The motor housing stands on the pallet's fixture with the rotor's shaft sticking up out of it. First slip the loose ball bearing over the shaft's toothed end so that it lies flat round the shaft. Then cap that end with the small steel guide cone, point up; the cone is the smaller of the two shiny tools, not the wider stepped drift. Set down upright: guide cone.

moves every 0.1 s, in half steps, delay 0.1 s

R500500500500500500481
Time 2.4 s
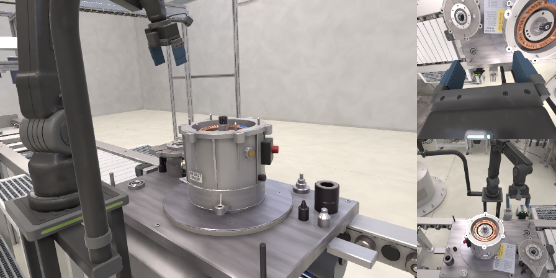C513 R470491484516596525573506432094

R494512503
R484530507
R473552509
R463572513499500499500
R456586517500502497500
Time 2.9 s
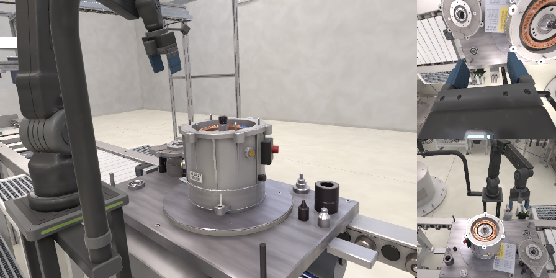C513 R465501486516596525573506432075

R451594518500502497500
R451596518
R451598518499500499500
R451598518
R451596518500500497500
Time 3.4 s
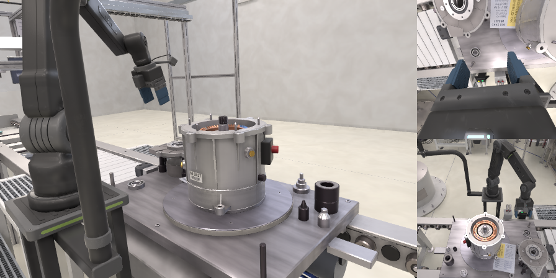C513 R454524490518595524572504431075

R453596517500502497500
R453598517
R454598518499500499500
R454596518500500497500
R456598517
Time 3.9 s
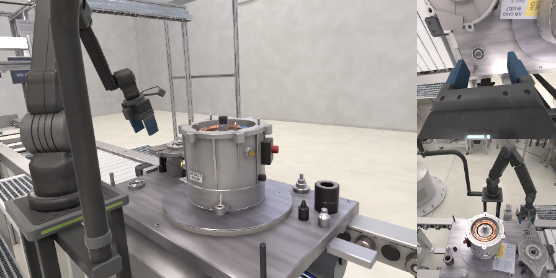C513 R441552496521595523571501430075

R456598517
R457598516499502499500
R460598516
R467588512
R476576509
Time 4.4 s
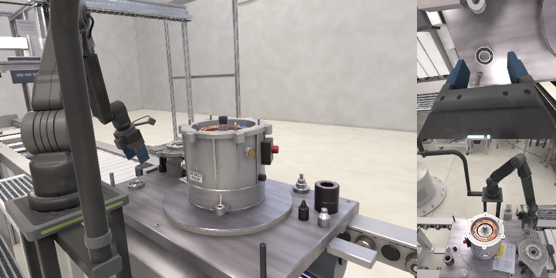C513 R431575499522595522571500429075

R484558507
R493542504
R499524501501500499500
hold
hold
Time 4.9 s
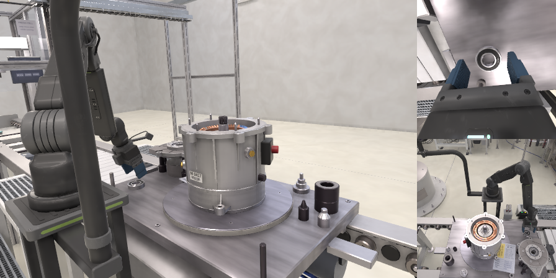C513 R428587500523595522571500429075

hold
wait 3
R500514497
R499530493
R499540493
R499538499
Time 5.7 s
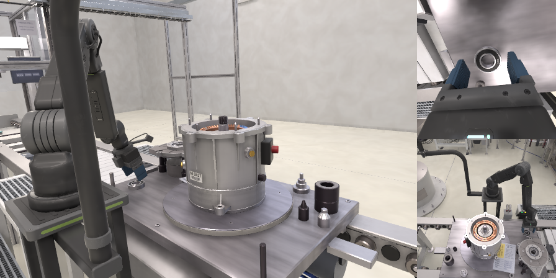C513 R428590500523595522571500429075

R500532500
R500524500
R500512500
hold
hold
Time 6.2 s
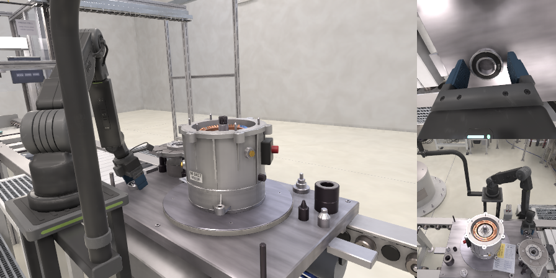C513 R428597499523595522571500429075

R501500501500500500460
R501500501500500500460
R500500500500500500460
hold
R500500500500500500460
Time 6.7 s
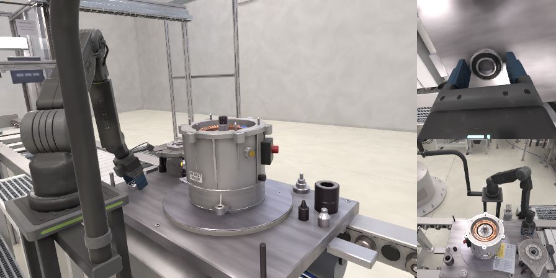C513 R428597499523595522571500429063

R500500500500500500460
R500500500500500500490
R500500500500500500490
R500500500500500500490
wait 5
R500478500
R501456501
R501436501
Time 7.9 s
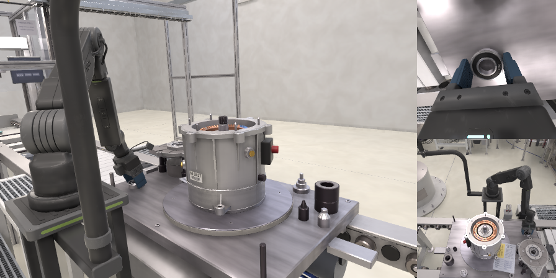C513 R428593500522595522571500429061

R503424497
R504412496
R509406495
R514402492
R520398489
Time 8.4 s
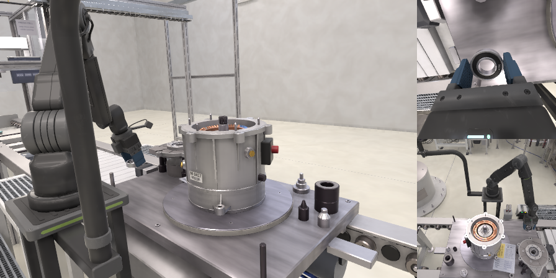C513 R430570498522595523571500429061

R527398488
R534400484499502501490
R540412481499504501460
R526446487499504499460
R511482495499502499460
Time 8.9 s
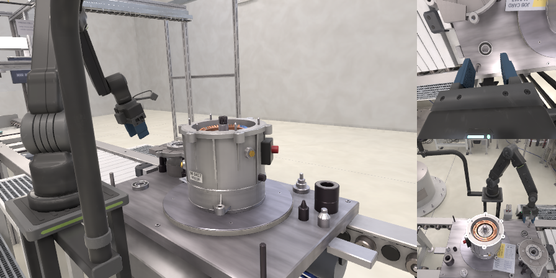C513 R437548495522595522570500428046

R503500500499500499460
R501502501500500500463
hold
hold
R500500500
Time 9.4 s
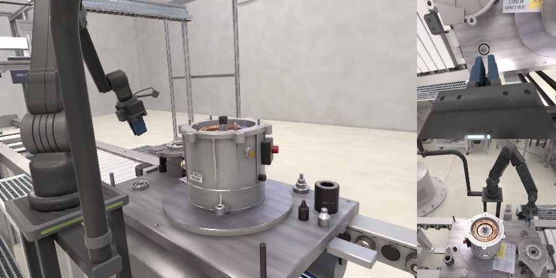C513 R438548495522595522569500428001

hold
R500508500500502500540
R497526503499510501540
R493548504497518503540
R491564505498528504540
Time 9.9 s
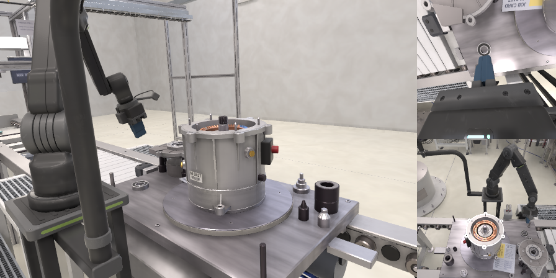C513 R437553495523595519565500424007

R491574505498534504540
R491574505498536504540
R491574505500536503540
R491576505499538501540
R490576504499536501532
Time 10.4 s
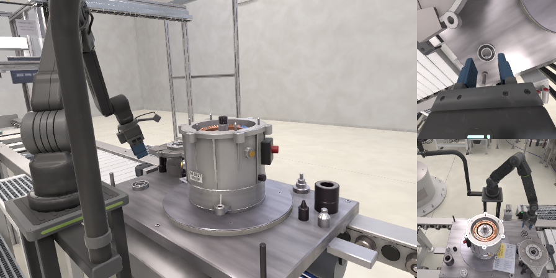C513 R435570496525596512540501409047

R490572504499528501500
R493560504500520500500
R497546503
R499528501
R500514500
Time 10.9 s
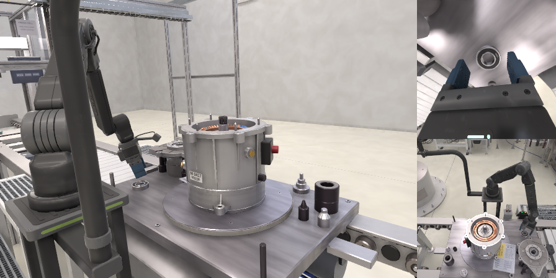C513 R433586497526596506522500403075

hold
hold
hold
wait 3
R501516499
R501532499
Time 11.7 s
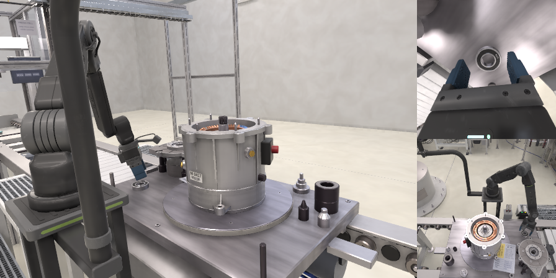C513 R433588497526596506523500403075

R501540499
R500538500
R500532500
R500524500
R500512500
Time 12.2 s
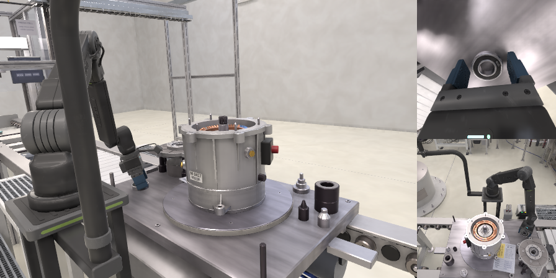C513 R434596497526596506523500403075

hold
R500500500
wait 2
R500500500500500500460
R500500500500500500460
R500500500500500500460
hold
R500500500500500500460
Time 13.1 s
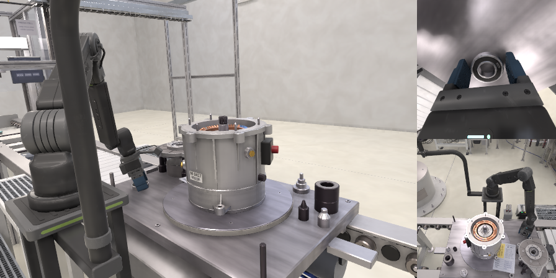C513 R434597497526596506523500403065

R500500500500500500460
R500500500500500500490
R500500500500500500490
R500500500500500500490
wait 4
R500480500
R500456500
R500426500
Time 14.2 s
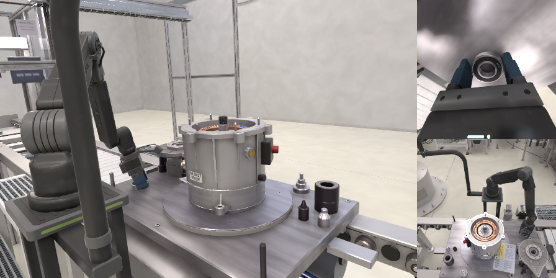C513 R434593497526596506523500403061

R503408497
R507396496500496500500
R511394495499494501500
R519392493499494501500
R526394489500494500500
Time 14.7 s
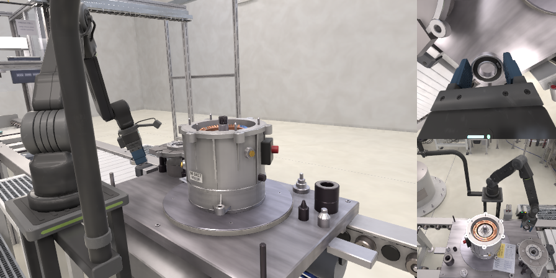C513 R435570496525597507525500403061

R533396485500492500500
R540400481500492500500
R547404477500492500500
R555410473500492500500
R563418471499492499500
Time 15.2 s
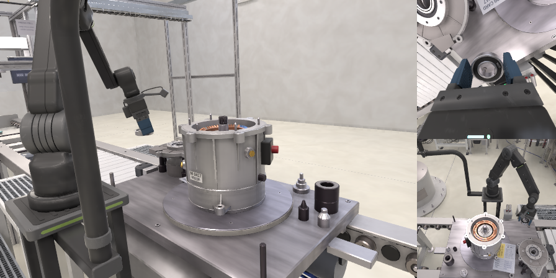C513 R447542490524597509533501406061

R572424468499492499500
R579434464500492500500
R583442460500492500500
R589452457500492500500
R590460456500492500500
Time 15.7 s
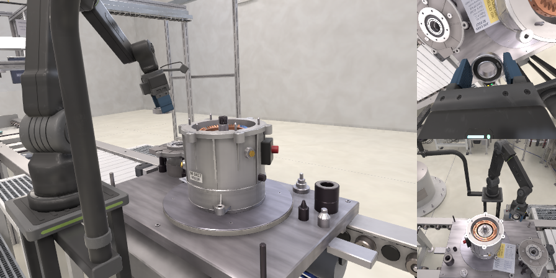C513 R467525480523597511540501408061

R595470455499494499500
R595478455500494497500
R598486455500494497500
R598492455500492500500
R598502455500494500500
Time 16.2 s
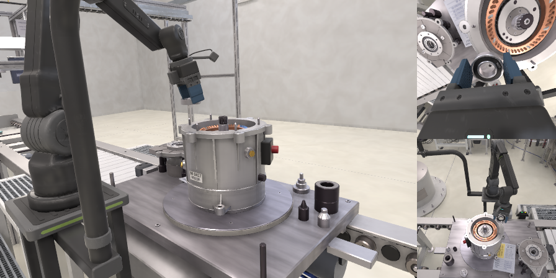C513 R492520468523597512546500411061

R593510456500496500500
R577516463
R560520471499498499500
R534524484
R513526493
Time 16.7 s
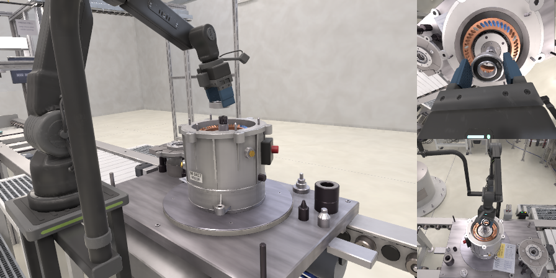C513 R510524459523597513548500412061

R501516499
R500506500
hold
hold
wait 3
R500506500
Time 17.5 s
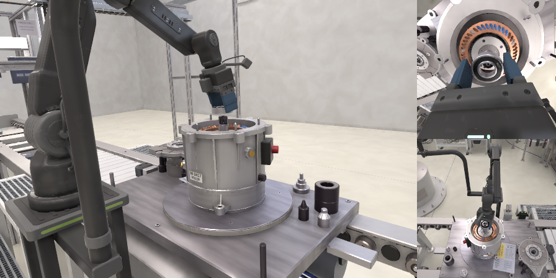C513 R510527459523597512548500412061

R501516499
R501522499
R501522499
R500522500
R500520500
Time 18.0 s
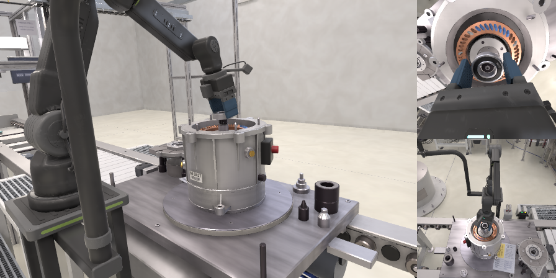C513 R510532459523596512548500412061

R500516500
R500512500
R500508500
R499504499
R499502499
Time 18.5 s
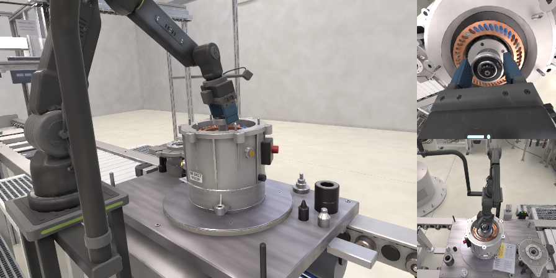C513 R510535459523597512548500412061

R500502500
hold
hold
hold
R500504500500500500511
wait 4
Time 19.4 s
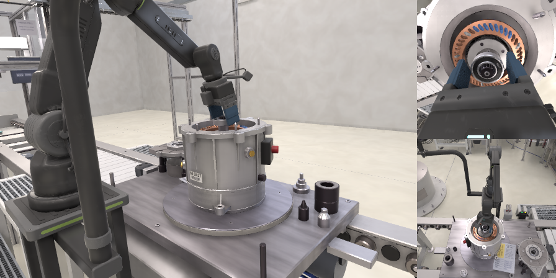C513 R510536459523597512548500412072

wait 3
R500478500
R501454499
R512434492500504500500
R527428482500506500500
R552436465501510499500
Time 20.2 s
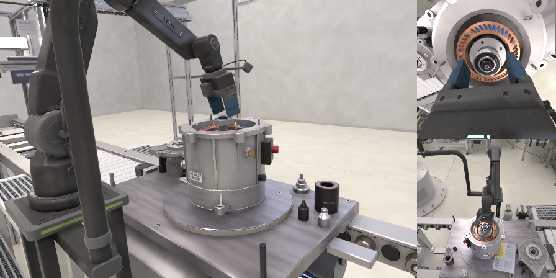C513 R512526458523596512546500411072

R574456450501514499500
R588480439501516499500
R594498436500516497500
R594514436500516497500
R592528438502516496500
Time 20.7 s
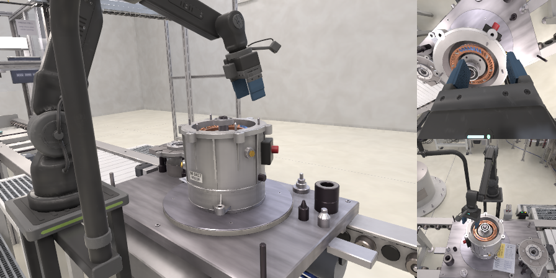C513 R532518444526596510535500406072

R589542440500516494500
R585552442500516494500
R581562446500516494500
R575570448502516496500
R568580455502514496500
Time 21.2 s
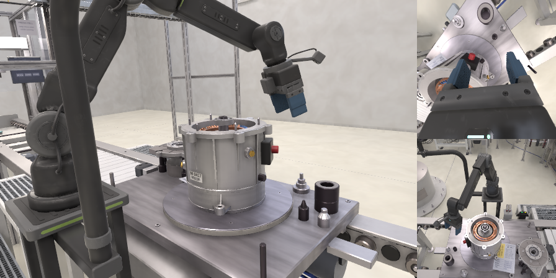C513 R552529430530595507523500403072

R561588459500514494500
R552596465500512494500
R543602473500510494500
R533606480500510494500
R524606485500508494500
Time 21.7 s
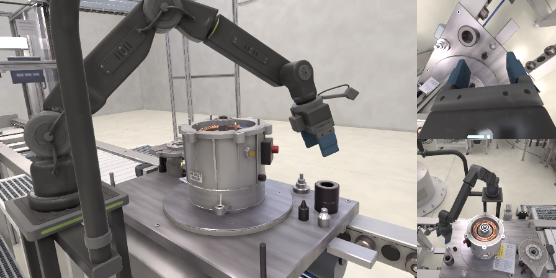C513 R567552419534594504511500401072

R514596489
R507580496
R503556500
R500538500
R500520500
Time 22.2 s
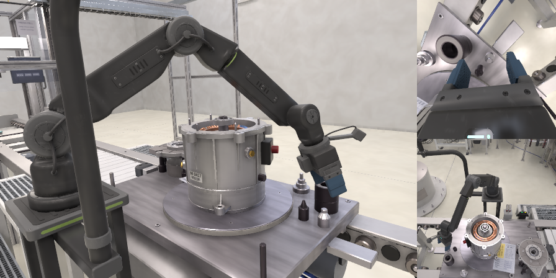C513 R571575417537593503508500400072

hold
hold
hold
R499500501500500500471
hold
hold
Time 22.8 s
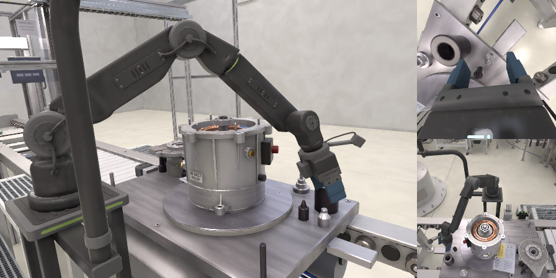C513 R571577417537593503508500400068

hold
hold
hold
hold
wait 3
R501516499
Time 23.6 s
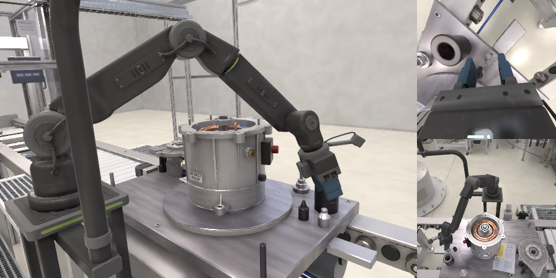C513 R571577417537593503508500400043

R500532497
R499550496
R500556497
R499556499
R500546500
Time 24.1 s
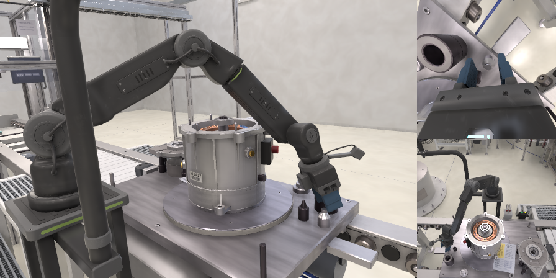C513 R571587416536593503508500400043

R500534500
R500524500
R500514500
hold
hold
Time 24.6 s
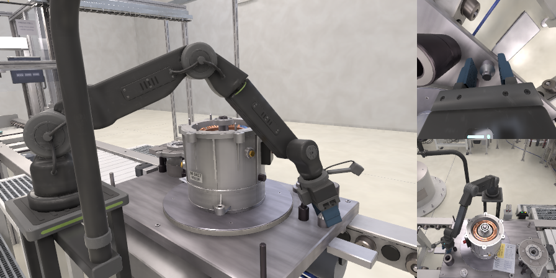C513 R571594416537593503508500400043

hold
R500498500500500500460
R500500500500500500460
R500500500500500500460
hold
R500500500500500500464
hold
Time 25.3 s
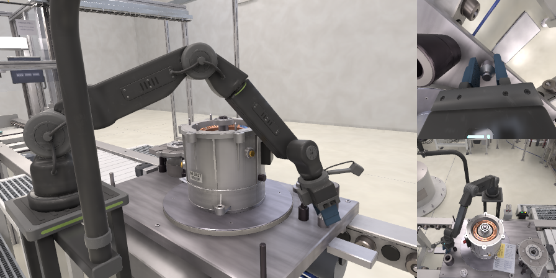C513 R571594416537593503508500400029

hold
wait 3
R500476500
R499450501500502500500
R499420501503502500500
R496402504
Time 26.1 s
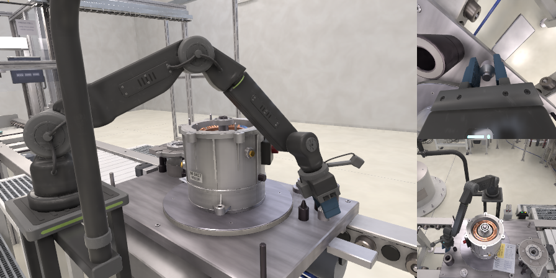C513 R570588416537593503507500400029

R493388507503500500500
R487386510503498503500
R480386514503496503500
R474388519503494503500
R464392526501492501500
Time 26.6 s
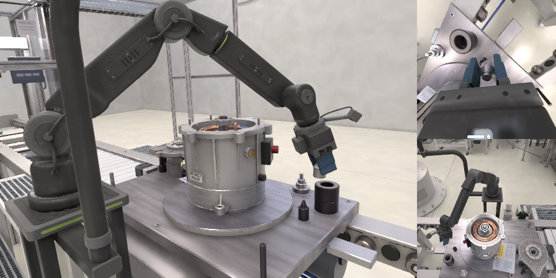C513 R566556419535593507509503400029

R458396531501490501500
R448402538501488501500
R441410542501488501500
R431420549500486500500
R425430554500484500500
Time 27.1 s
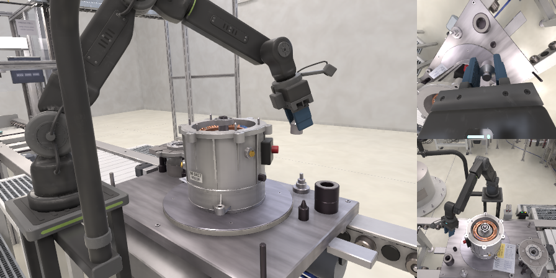C513 R552532430534593511519504402029

R418442558500482500500
R413454563500482500500
R410466565499482499500
R408476565499482499500
R406488567497480500500
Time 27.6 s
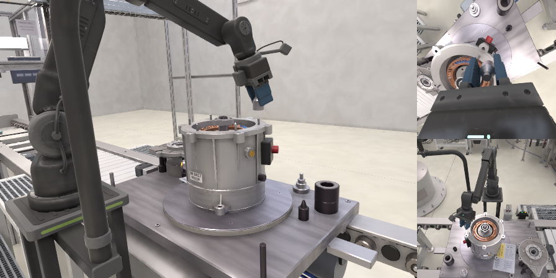C513 R532521444533593515533503406029

R408498565497480500500
R421508556496484498500
R438516545499488499500
R462524527499492499500
R484526512
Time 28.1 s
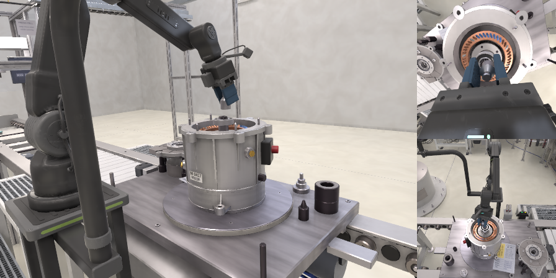C513 R512523459533593517547500412029

R497518503
hold
hold
R500500500
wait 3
R499504499
R497506500
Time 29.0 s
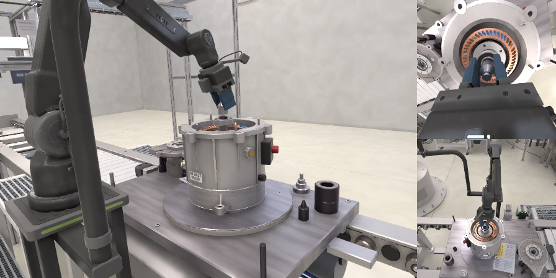C513 R511525459532593517547500412029

R499510501
R500510500
R500510500
R500510500
R500510500
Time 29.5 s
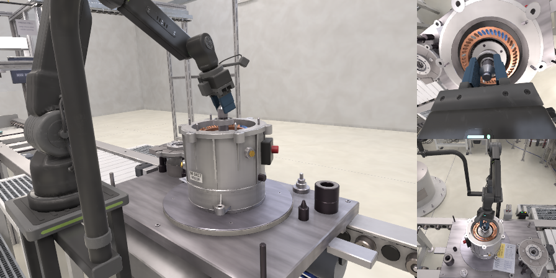C513 R511528459532593517547500412029

R500508500
hold
hold
R500504500500500500517
hold
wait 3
